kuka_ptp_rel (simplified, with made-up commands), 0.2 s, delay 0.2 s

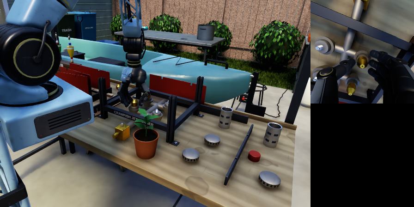R joints -7 36 12 127 -23 19 -83, 541 148 93, 0 0 -100, -52 86 0, 39, tips 0 -32 175, 30 29 178, 0 30 178, -30 30 178. Torso joints 669. Base. Camera -96 -614 544, 65 63 -42, 71 -71 3

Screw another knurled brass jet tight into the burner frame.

PTP_REL {A1 4.39, A2 1.00, A3 5.18, A4 -0.03, A5 -7.57, A6 1.89, A7 -17.21}
GRIP(31.8)
SET_thumb({thumb_x 0.0, thumb_y 3.8, thumb_z 0.0})
SET_index({index_x 0.0, index_y -5.3, index_z -0.1})
SET_middle({middle_x 0.0, middle_y -5.2, middle_z 0.1})
SET_ring({ring_x 0.0, ring_y -4.3, ring_z -0.1})
